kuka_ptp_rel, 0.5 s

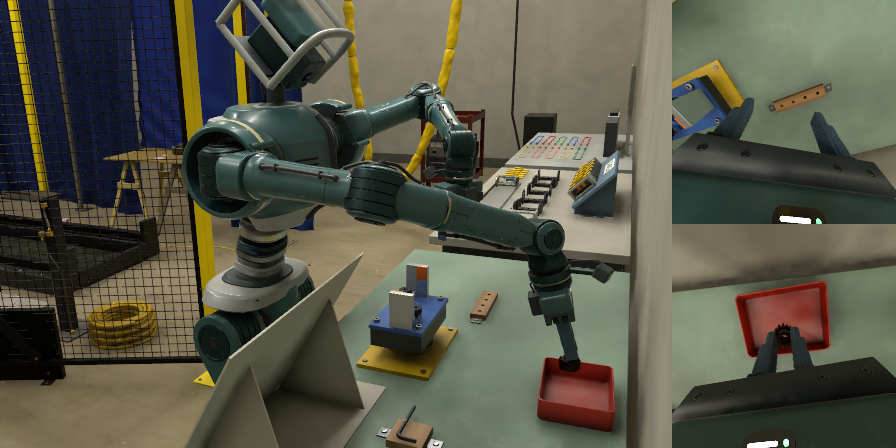R joints 89 11 -113 55 -88 57 -141, 644 -88 924, 29 4 -96, 13 -99 0, 19. L joints 117 61 -123 127 95 -75 -154, 358 248 1012, 0 0 -100, 57 82 0, 80. Torso joints 455. Base. Camera 697 -1127 1434, -41 87 -27, 91 42 -3

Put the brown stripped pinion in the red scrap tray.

R: PTP_REL {A1 -3.08, A2 -1.17, A3 -0.48, A4 -2.71, A5 -0.89, A6 -2.19, A7 -0.59}
R: GRIP(0.3)
